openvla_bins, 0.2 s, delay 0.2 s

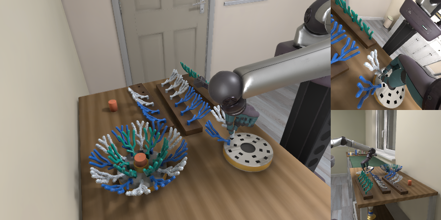R 216 61 668, 2 79 61, 77 -40 50, 0, tips 15 37 124, 16 58 125, 7 45 62, -10 42 56, -22 41 51. Base. Camera 508, -6 -82 -57

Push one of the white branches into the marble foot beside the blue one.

129 130 129 128 128 128 0 128 128 128 128 128 128 128 128 128 128 128 128 128 128 128 128 128 128
